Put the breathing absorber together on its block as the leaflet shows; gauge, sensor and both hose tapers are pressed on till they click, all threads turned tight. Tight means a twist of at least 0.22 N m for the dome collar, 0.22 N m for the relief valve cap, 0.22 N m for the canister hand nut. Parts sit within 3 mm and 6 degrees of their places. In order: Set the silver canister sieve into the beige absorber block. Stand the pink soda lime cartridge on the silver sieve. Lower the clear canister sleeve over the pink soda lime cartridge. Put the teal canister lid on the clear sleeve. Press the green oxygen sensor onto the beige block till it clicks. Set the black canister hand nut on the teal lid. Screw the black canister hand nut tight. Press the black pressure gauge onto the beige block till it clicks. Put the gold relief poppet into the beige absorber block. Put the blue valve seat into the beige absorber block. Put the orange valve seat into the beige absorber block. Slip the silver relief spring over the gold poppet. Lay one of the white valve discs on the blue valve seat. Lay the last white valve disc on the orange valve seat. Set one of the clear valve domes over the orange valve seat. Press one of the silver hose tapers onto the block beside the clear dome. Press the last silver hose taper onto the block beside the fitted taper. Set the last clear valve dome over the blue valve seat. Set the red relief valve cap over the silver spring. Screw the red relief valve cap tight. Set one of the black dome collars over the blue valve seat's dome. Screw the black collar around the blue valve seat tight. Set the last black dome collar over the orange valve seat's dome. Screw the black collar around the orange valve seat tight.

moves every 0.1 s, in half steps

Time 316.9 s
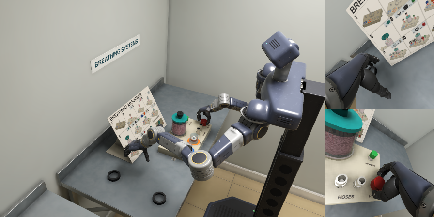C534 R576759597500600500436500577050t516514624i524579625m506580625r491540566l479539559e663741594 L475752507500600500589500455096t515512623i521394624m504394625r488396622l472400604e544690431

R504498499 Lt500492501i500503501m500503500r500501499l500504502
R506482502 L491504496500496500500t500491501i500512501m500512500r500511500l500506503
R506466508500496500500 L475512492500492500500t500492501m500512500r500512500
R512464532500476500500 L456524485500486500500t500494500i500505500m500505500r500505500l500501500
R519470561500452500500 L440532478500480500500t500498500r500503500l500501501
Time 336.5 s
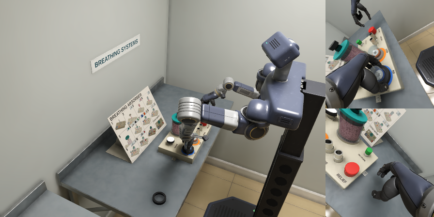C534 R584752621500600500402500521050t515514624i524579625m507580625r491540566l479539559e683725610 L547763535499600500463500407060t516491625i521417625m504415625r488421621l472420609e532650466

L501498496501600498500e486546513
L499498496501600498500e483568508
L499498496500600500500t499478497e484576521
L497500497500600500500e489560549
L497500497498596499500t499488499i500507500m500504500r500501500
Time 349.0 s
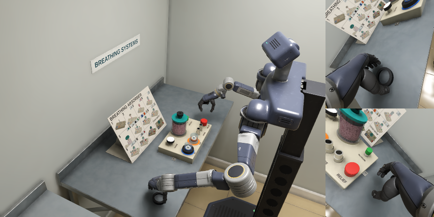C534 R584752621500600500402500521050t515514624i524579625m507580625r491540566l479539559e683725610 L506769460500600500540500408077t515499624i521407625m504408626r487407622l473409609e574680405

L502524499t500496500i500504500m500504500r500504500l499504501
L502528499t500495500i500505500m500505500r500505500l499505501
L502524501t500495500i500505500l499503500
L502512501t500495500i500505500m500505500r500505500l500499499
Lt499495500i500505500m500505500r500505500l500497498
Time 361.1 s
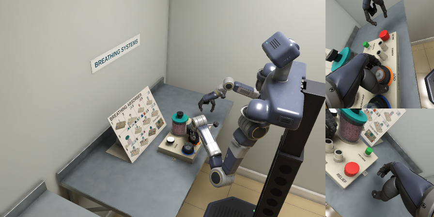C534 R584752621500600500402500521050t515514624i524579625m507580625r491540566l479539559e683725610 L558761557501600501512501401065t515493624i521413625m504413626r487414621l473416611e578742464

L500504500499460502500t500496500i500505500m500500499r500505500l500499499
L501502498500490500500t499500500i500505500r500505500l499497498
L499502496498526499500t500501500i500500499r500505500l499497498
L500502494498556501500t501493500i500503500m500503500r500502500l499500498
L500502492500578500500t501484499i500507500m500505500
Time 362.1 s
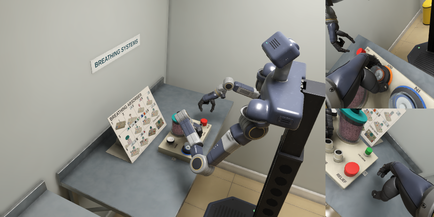C534 R584752621500600500402500521050t515514624i524579625m507580625r491540566l479539559e683725610 L557762556500600500420500440060t516490625i521416625m504414625r487420622l473419609e554729469

L497500495500594500500
L497500497500594500500t499484499i500509500m500506500
L497500497500584500500t500495500i500503500m500502500r500501500
L499500498500568500500t500501500i500499500m500499500r500499500l500499500
L499500498500538500500t500502500i500498500m500498500r500497500l500497500
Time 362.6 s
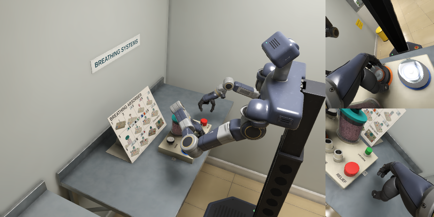C534 R584752621500600500402500521050t515514624i524579625m507580625r491540566l479539559e683725610 L556762555500600500400500509063t517493625i521415625m504413625r487420622l473419609e543715487

Lt500502500i500496500m500496500r500496500l500495500
L501500498502502501500t500503500i500496500m500495500r500495500l500495500
Lt499505500i500496500m500497500r500491500l501493500
Lt499503500r500493500
L501498498500494500500m500501500
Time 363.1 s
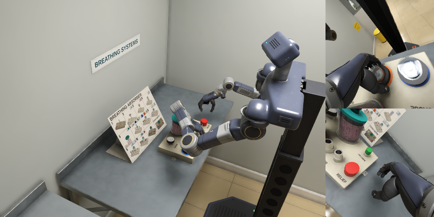C534 R584752621500600500402500521050t515514624i524579625m507580625r491540566l479539559e683725610 L556762556500600500401500511073t516497625i521410626m504409625r487410622l473410609e543714488

L503496497500472500500t499500500l499498499e509518480
L505496497500446500500
L505494495500424500500l499497499
L505490497500412500500
L506492500500408500500
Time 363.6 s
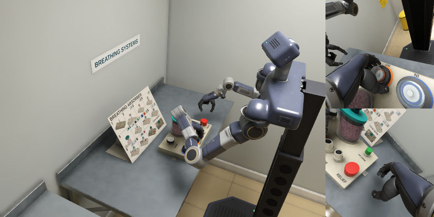C534 R584752621500600500402500521050t515514624i524579625m507580625r491540566l479539559e683725609 L557761555500600500409500459072t515497625i521410626m504410625r487409622l473409609e548723475

L506494502500406500500e559556441
L506496502500404500500
L503498503500404500500
L503502503500406500500
L503506503500408500500t500497500i500504500m500504500r500504500l500505501
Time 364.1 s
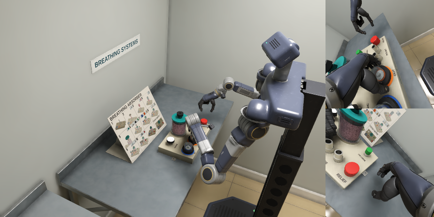C534 R584752621500600500402500521050t515514624i524579625m507580625r491540566l479539559e683725610 L558761556500600500483500401072t515497625i521410626m504410625r487410622l473409608e567737463

L501508502500418500500t500496500m500505500r500505500l500505501
L501508502499434502500i500505500m500505500r500505500l500504500e584532518
L500506500499462502500t500496500i500505500m500505500r500505500e556518516
L501502498499490502500i500505500m501500500r500505500
L499502496500526500500t500501500i500505500m500499500r500505500l499497498
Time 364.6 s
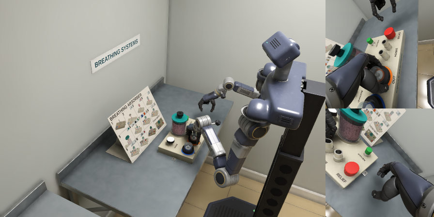C534 R584752621500600500402500521050t515514624i524579625m507580625r491540566l479539559e683725610 L558762557500600500520500402063t516493625i521417626m504414625r487418622l474417611e584744465

L500502494498556499500t500497500i500501500m500501500l499501498
L498500491500576500500t499488500i499505500m500504500
L498500491500590500500t500480498i499509499m500506499
L498500491500596500500t500480498i499511499m500506499
L498500493500596500500t499480498i500513499m500508499r500503500l500501500
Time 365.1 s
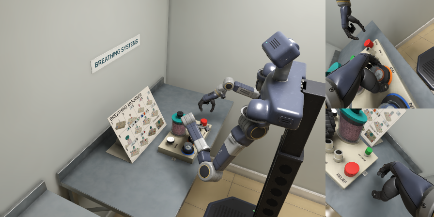C534 R584752621500600500402500521050t515514624i524579625m507580625r491540566l479539559e683725610 L558762556500600500447499415060t517490625i521416625m504414625r487419622l473419609e564735465

L497500495500596500500
L497500495500596500500
L495500495501596498500r501503500
L495500497501594498500t499485498i500509499m500506499
L497500497500584500500t500495500i500503500m500502500r500501500
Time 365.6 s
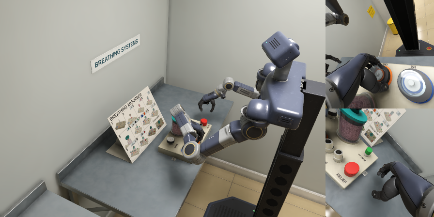C534 R584752621500600500402500521050t515514624i524579625m507580625r491540566l479539559e683725610 L557762555500600500402500479060t516491625i521417625m504415625r487420622l473420609e546720480

L498500499500568500500t500501500i500499500m500499500r500499500l500499500
L498498499500538500500t500502500i500497500m500498500r500497500l500497500
L501498498500512500500t499503500i500497500m500496500r500496500l500496500
Lt499504500i500496500m500495500r500495500l500496500
Lt499504500i500495500m500497500r500491500l500493500
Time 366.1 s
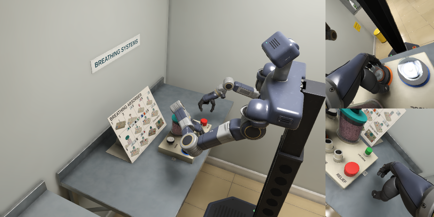C534 R584752621500600500402500521050t515514624i524579625m507580625r491540566l479539559e683725610 L556762555500600500401500511068t517495625i521413625m503411625r487416622l473416609e543714488

Lt499502500r500493500
hold
L501498498500486500500t499500500l500497499
L503498497500460500500e513526466
L505496497500434500500
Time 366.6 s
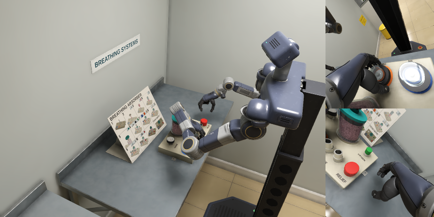C534 R584752621500600500402500521050t515514624i524579625m507580625r491540566l479539559e683725610 L556762556500600500400500498073t515497625i522410625m503409625r487409622l472408608e544717485

L505492497500416500500
L504490499500408500500
L506492500500406500500e554554434
L506496502500406500500e566556445
L505498503500406500500
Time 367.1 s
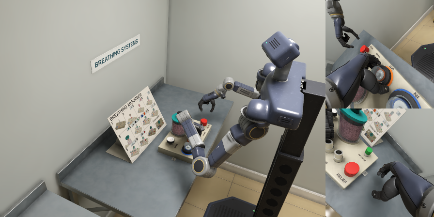C534 R584752621500600500402500521050t515514624i524579625m507580625r491540566l479539559e683725610 L557761556500600500442500418073t515497625i522409625m503409625r487409622l473407608e556730467

L505500503500406500500
L503504503500406500500
L501506502500412500500t500496500i499505500m501505500r500504500l500505501
L501508502499424502500
L502508501499446502500i500505500m500505500r500504500l500505501e568526518
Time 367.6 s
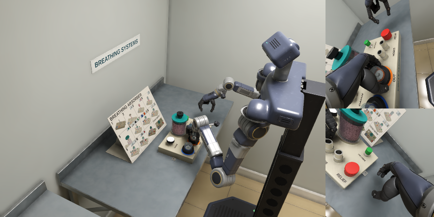C534 R584752621500600500402500521050t515514624i524579625m507580625r491540566l479539559e683725610 L558762557500600500517500401065t515494625i521414625m504413625r487413622l473412609e579742464

Lt500496500i500505500m499500500r500505500l500506500e536512511
L499502496500508500500i500505500
L499500496500540500500t500496500i500501500r500505500l500504500
L500500494499566502500t499494500i500503500m501502500l500501500
L500502492499584502500t499487499i500507500m501505500
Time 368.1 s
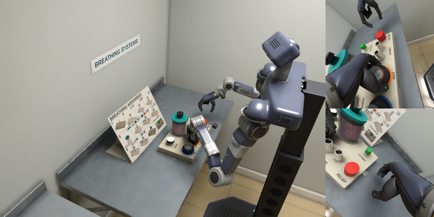C534 R584752621500600500402500521050t515514624i524579625m507580625r491540566l479539559e683725610 L558763557500600500488500401062t516491625i521416625m504413625r487419622l473418609e577741464

L498502491498592499500t500480498i500511499m501506499r500501500
L498500493499594498500i500511499m500506499
L497500495501594498500t500480498i500514499m500508499r500503499l500502500
L497500495502594501500
L497500495500594500500t499480498r501503500
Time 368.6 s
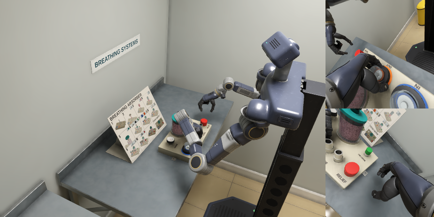C534 R584752621500600500402500521050t515514624i524579625m507580625r491540566l479539559e683725610 L557763555500600500417500445060t516490625i522417625m504414625r487420621l473420609e553728470

L495500497500594500500
L494500498500588500500t500490500i500506500m500504500r500501500
L496500499500576500500t501500500i499500500m500499500r499500500
L498498499501554498500t500501500i500499500m500498500r499498500l500498500
Lt499502500i500497500m500497500r500497500l500496500
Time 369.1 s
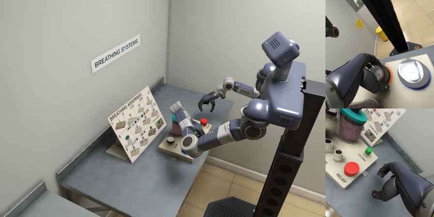C534 R584752621500600500402500521050t515514624i524579625m507580625r491540566l479539559e683725610 L556763555501600500400501507063t518492625i521415625m504413625r487419622l473419609e543715487

L501500498500506500500t499503500i500497500m500496500r500495500l500496500
Lt498505500i500495500m500496500r500491500l500494500
Lm500499500l500494500
L503498497500484500500
L503496497500458500500r501499500l500496499e513526466
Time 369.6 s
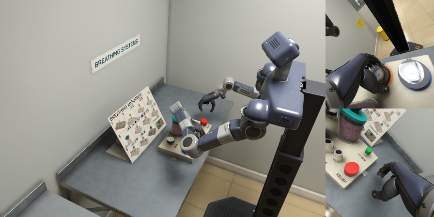C534 R584752621500600500402500521050t515514624i524579625m507580625r491540566l479539559e683725610 L556763555500600500400500504072t516497625i522410625m504410625r487410622l473410609e543715486

L503494497500436500500t499500500
L505492497500420500500
L506490500500410500500
L506492500500406500500e556554436
L506496502500406500500
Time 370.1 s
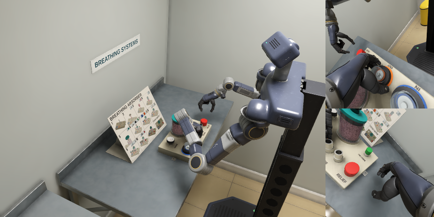C534 R584752621500600500402500521050t515514624i524579625m507580625r491540566l479539559e683725610 L557761556500600500424500435072t515497625i522410625m504410625r488410622l473408608e553727470

L505498503500408500500
L503500503500408500500
L503504503500408500500
L503506503500414500500t500497500i499505500m500505500r500504500l500505501
L501508502499424502500
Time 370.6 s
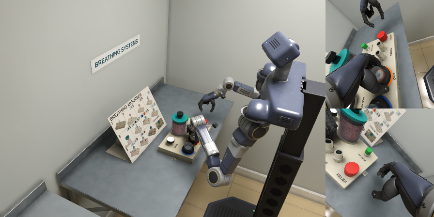C534 R584752621500600500402500521050t515514624i524579625m507580625r491540566l479539559e683725610 L558762557501600500506500400069t515496625i521412625m504412625r488412622l473411609e575741463

L500508500499448502500t500497500i500505500m500505500r500505500l500506501e570526518
L501504498500476500500t500497500i500505500m500501500r500505500l499505500e536514513
L499502496498508499500t500497500i500505500m500499500r500505500
L498502493498540501500t500497500i500505500m500499500r500505500l500504500
L500502494499566502500t500499500i500501500m500501500l500501500
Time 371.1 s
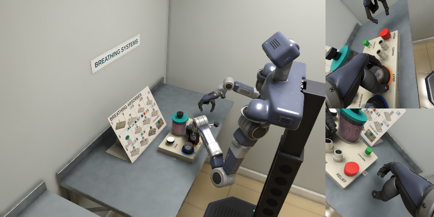C534 R584752621500600500402500521050t515514624i524579625m507580625r491540566l479539559e683725610 L558763557500600500504500400063t516493625i521416625m504413625r488419622l473418609e580743464

L500502492500584500500t499491500i500506500m500504500
L498502491500592500500t499483498i500510499m500506499r500502500
L498500493500594500500t499480498i500511499m500506499r500503500
L496500493501594498500t499480498i499513499m500508499l500502500
L495500495501594498500t499480498i499514499l500503500
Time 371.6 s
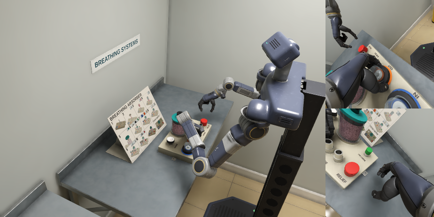C534 R584752621500600500402500521050t515514624i524579625m507580625r491540566l479539559e683725610 L558763556500600499434500425060t517491625i521417625m504414625r487419622l473419609e557731467

L495498497500594500500r500504499
L495498497502594501500t498480498
L494500498502588499500t499490500i500506500m500504500r500501500
L494498498501578498500t500499500i500499500m500499500r500499500l500499500
L496498499500556500500t500501500i500498500m500498500r500498500l500497500
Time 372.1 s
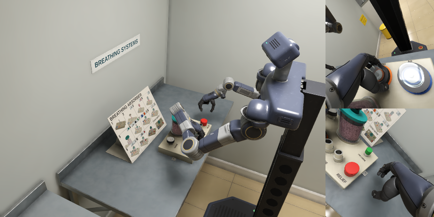C534 R584752621500600500402500521050t515514624i524579625m507580625r491540566l479539559e683725610 L556763555500600500400500496061t517492625i521417626m504414625r487419622l473421609e544717484

L500498500500526500500t500503500i500498500m500497500r500497500l500496500
L501498498t499504500i500497500m500497500r500496500l500496500
Lt498505500i500494500m500496500r500491500l500491499
Lt498503500i500495500m500498500l500491499
hold
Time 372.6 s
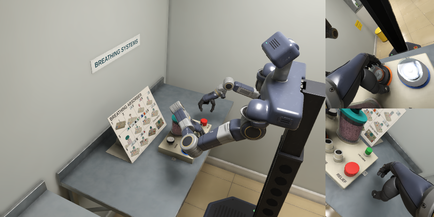C534 R584752621500600500402500521050t515514624i524579625m507580625r491540566l479539559e683725610 L556763555500600500400500508073t516497625i521410626m504409625r487410622l472409608e543715487

L502500499500496500500
L502498499500474500500
L505496497500446500500e518532455
L505492497500424500500
L507490498502414501500
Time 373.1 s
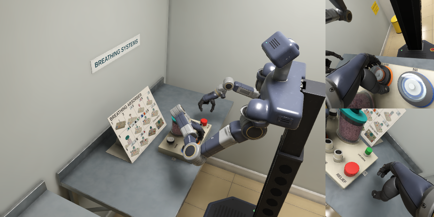C534 R584752621500600500402500521050t515514624i524579625m507580625r491540566l479539559e683725610 L557762556500600500407500464073t515497625i521409626m504409625r487409622l473408608e546721479

L504492499499410502500
L506494502500408500500e559552441
L506496502500406500500
L506500502500408500500
L503504503500408500500
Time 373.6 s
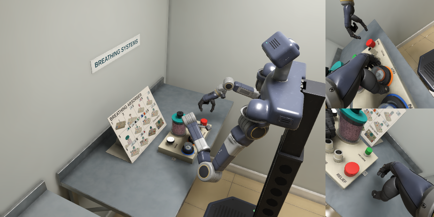C534 R584752621500600500402500521050t515514624i524579625m507580625r491540566l479539559e683725610 L558761556500600500467500406073t515497625i521409626m504409625r487409622l473408608e563734464

L501506504500410500500t500497500i500503500m500504500r500504500l500504501
L501506502500418500500t500496500i500504500m500505500r500505500l500505501
L501508502500434500500m500505500r500505500l500506501e584534518
L500506500499462502500t499496500i500504500m500505500r500505500l500505500e556520516
L501502498498492501500i500504500m500505500r500505500l500504500
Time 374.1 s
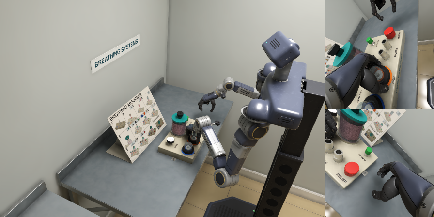C534 R584752621500600500402500521050t515514624i524579625m507580625r491540566l479539559e683725610 L558763557500600500523500403064t515493625i521415626m504414625r487416622l473416609e584744465

L499500496500526500500t500501500i500504500m501500500r500505500l500503500
L500502494500554500500i500504500r500505500l499504500
L500502492500574500500i500505500m500499500r500505500
L500502492500588500500t500496500i500502500m500502500r500501500l499500500
L500500492500594500500t500487499i499506499m500505499r500502500l500499500
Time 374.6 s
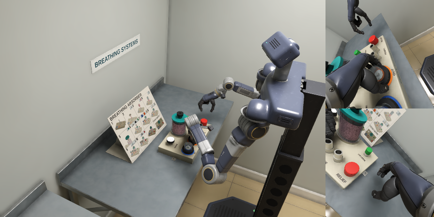C534 R584752621500600500402500521050t515514624i524579625m507580625r491540566l479539559e683725610 L558763557500600500463500407063t516493625i521416626m504414625r487421622l472420609e569738464

L498500491500594500500t501480498i499510499m500506499
L498500493500592500500t500481498i500511499m500506499r501503500
L498498493500592500500t500480498i500514499m500509499r501504499l500502500
L497498495500594500500
L495498495500592500500t500485499i500511499m500507499r500503500l500501500
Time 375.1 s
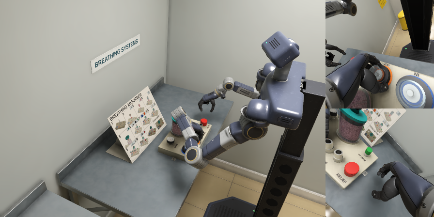C534 R584752621500600500402500521050t515514624i524579625m507580625r491540566l479539559e683725610 L557763556500600500408500461060t516491624i521417625m504415625r487422621l472421609e548723475

L495498497500582500500t500495500i500503500m500502500r500501500l500499500
L497498497500566500500t500501500i500499500m500499500r500499500l500498500
L499498498500538500500t500502500i500497500m500497500r500497500l500496500
Lt499503500i500496500m500496500r500496500l500496500
Lt499504500i500496500m500495500r500495500l500495500
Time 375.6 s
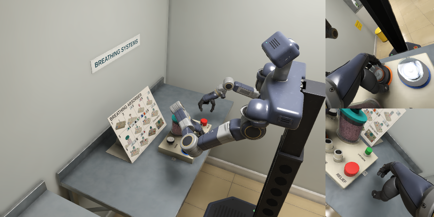C534 R584752621500600500402500521050t515514624i524579625m507580625r491540566l479539559e683725610 L556763555501600500400501508067t516494625i521413625m503412625r487418622l472416609e543715487

Lt499504500i500496500m500497500r500490500l500491499
L501500498500496500500t499502500
L503498497500474500500e510520478
L505496497499446502500
L505494497499424502500
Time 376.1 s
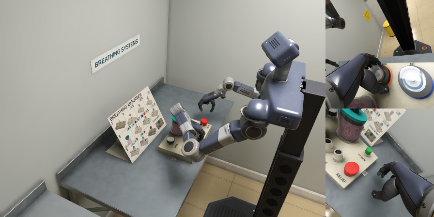C534 R584752621500600500402500521050t515514624i524579625m507580625r491540566l479539559e683725610 L557763555500600499401500488072t515497625i521410625m503409625r487409622l472408608e545718482

L505490497502412501500
L504490499502408501500
L506494502500408500500l500499500e558552443
L506498502500408500500
L506500502500408500500
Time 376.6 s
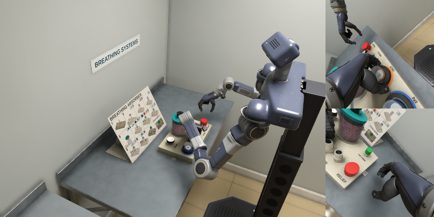C534 R584752621500600500402500521050t515514624i524579625m507580625r491540566l479539559e683725610 L558761556500600500451500413072t515497625i521410625m503409625r487409622l473408608e558732465

L503502503500408500500
L503506505500410500500t500497500i500504500m501504500r500504500l500507501
L501506502500418500500t500496500i500505500m501505500r500505500l500508501
L499506502500434500500t500496500i500505500m500505500r500505500l500507501e586534518
L500506500500462500500t500496500i500505500m500505500r500505500l500505500
